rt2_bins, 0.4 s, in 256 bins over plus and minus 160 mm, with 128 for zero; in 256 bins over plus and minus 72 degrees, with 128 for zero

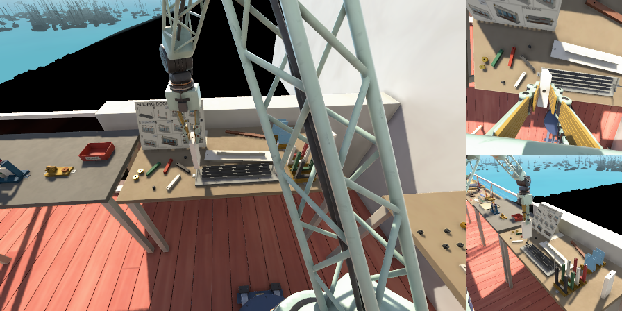R 728 351 270, 0 0 -100, 0 -100 0, 25. Base. Camera 62 205 783, 72 -5 -69, -7 -100 0

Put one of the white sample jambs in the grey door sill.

0 128 128 75 128 128 128 253 128 128 128
